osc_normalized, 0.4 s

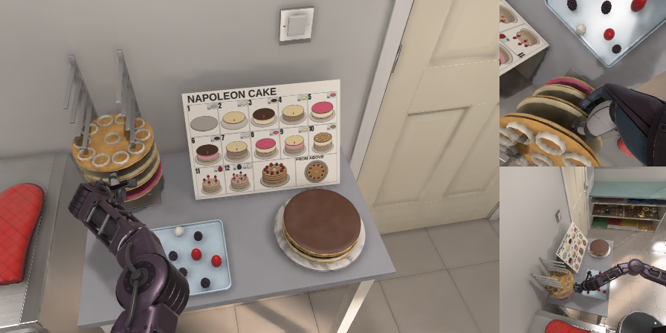R 730 15 974, 97 22 -14, -14 -3 -99, 11, tips 12 28 104, 20 51 105, 5 52 105, -8 34 56, -18 33 50. Base. Camera 140 -344 1721, 65 4 -76, 5 -100 -1

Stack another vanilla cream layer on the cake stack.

[0.000, 0.000, 0.000, 0.000, 0.000, 0.000, 1.00, 0.000, 0.007, 0.005, -0.001, -0.015, -0.001, 0.000, -0.030, 0.001, 0.000, 0.000, 0.000, 0.000, 0.000, 0.000, 0.000, 0.000, 0.000]
